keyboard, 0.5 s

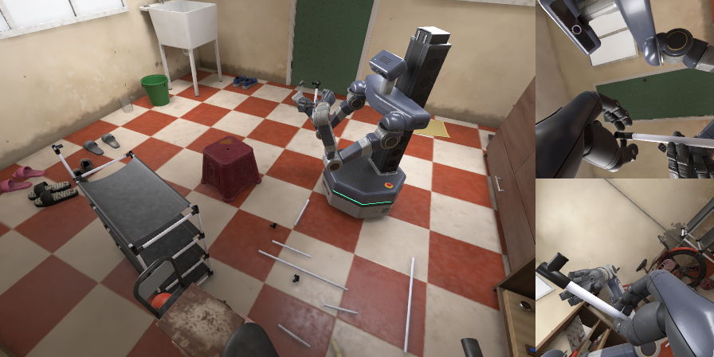R 267 696 1396, 68 -12 -72, -73 -19 -66, 6, tips 15 34 124, 24 55 125, 7 56 124, -10 43 56, -22 42 51. L 291 623 1330, -32 22 92, -83 41 -38, 26, tips 15 -27 124, 23 -68 125, 6 -68 125, -10 -40 66, -21 -39 60. Base. Camera 1392, 1 67 74, 100 -1 0

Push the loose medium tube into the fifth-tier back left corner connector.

R> x6 thumb 0 -2 0 L> a6 f105 s23 k4 q14 l13 z2
